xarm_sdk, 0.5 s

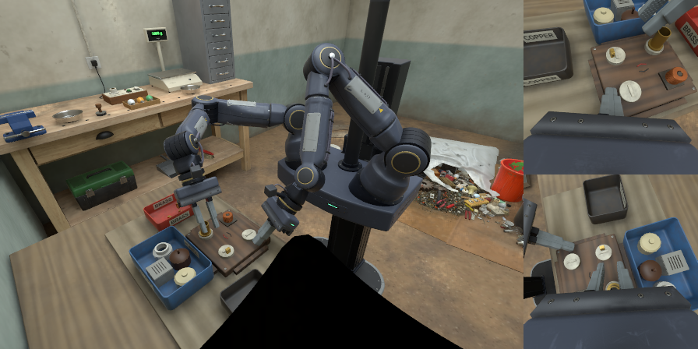R 555 -91 104, 12 55 -83, 98 -20 0, 23. L 466 1 49, 63 -25 -73, -37 -93 0, 0. Base. Camera 816 380 591, -59 -60 -54, -71 71 -2
right.set_servo_cartesian([555.1, -91.1, 104.2, 179.7, -34.2, 78.4])
right.set_gripper_position(177)
left.set_servo_cartesian([466.2, 0.6, 49.5, 179.9, -42.8, -21.9])
left.set_gripper_position(0)
base.move(0.0, 0.0, 0.0)

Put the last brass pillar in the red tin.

right.set_servo_cartesian([548.2, -28.3, 86.9, 179.9, -34.7, 89.6])
left.set_servo_cartesian([465.4, 1.0, 42.0, 180.1, -41.8, -22.1])
